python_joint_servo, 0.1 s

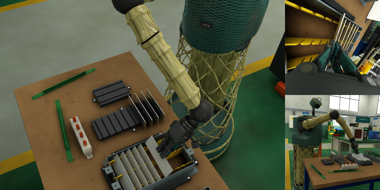R joints 111 1 48 96 76 73 43, 792 66 86, 51 -39 -76, 62 -45 64, 2. Torso joints 701. Base. Camera 1397 291 1166, -58 -30 -76, -46 89 0
arm.servo_j([1.946, 0.016, 0.838, 1.676, 1.320, 1.273, 0.754])
arm.gripper.move(0.002)
torso.move(0.701)
base.move(0.000, 0.000, 0.000)

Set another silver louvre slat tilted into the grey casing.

arm.servo_j([1.927, 0.026, 0.821, 1.667, 1.286, 1.243, 0.756])
arm.gripper.move(0.000)
